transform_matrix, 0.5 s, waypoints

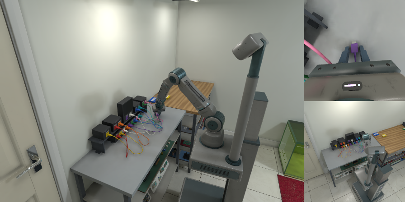R 562 -309 18, 27 -42 -87, -85 -53 -1, 31. Base. Camera 70 1116 848, 33 -85 -42, -93 -36 0
matrix: 0.458 -0.847 0.269 0.562 -0.737 -0.532 -0.417 -0.309 0.496 -0.007 -0.868 0.018; gripper: 0.031
base: 0.000 0.000 0.000

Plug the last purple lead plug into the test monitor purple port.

matrix: 0.459 -0.847 0.269 0.562 -0.737 -0.532 -0.417 -0.309 0.496 -0.007 -0.868 0.014; gripper: 0.000
